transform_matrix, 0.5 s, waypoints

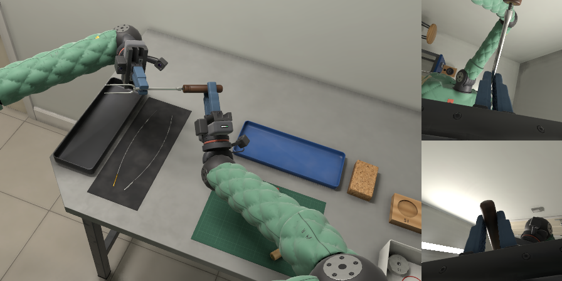R 835 -467 252, 82 29 48, 37 36 -85, 18. L 769 -318 284, -88 -45 15, 22 -10 97, 5. Camera 55 -527 1018, 63 3 -78, 16 -98 9
right matrix: 0.426 0.372 0.825 0.835 -0.884 0.364 0.293 -0.467 -0.191 -0.854 0.484 0.252; gripper: 0.018
left matrix: 0.426 0.216 -0.879 0.769 -0.885 -0.102 -0.454 -0.318 -0.187 0.971 0.148 0.284; gripper: 0.005

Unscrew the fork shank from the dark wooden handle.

right matrix: 0.427 0.373 0.824 0.834 -0.884 0.365 0.293 -0.466 -0.192 -0.853 0.486 0.251; gripper: 0.000
left matrix: 0.425 0.455 -0.782 0.769 -0.884 0.026 -0.466 -0.319 -0.192 0.890 0.414 0.282; gripper: 0.024
